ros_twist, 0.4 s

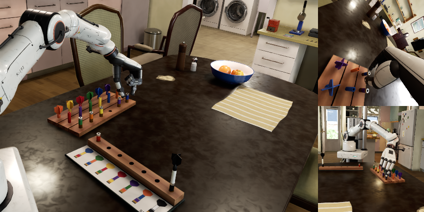R 700 509 65, 4 -25 -97, 98 18 0, 14, tips 21 41 177, 22 91 179, 9 62 105, -14 57 94, -30 55 85. Camera 102 -638 659, 50 74 -45, 85 -51 11

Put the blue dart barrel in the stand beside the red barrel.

twist: {linear: {x: 0.000, y: 0.001, z: -0.014}, angular: {x: 0.00, y: 0.00, z: 0.00}}
gripper: {position: 0.002}
thumb: {thumb_x: 0.001, thumb_y: 0.015, thumb_z: 0.000}
index: {index_x: 0.003, index_y: -0.020, index_z: 0.000}
middle: {middle_x: 0.000, middle_y: 0.000, middle_z: 0.000}
ring: {ring_x: 0.000, ring_y: 0.000, ring_z: 0.000}
little: {little_x: 0.000, little_y: 0.000, little_z: 0.000}
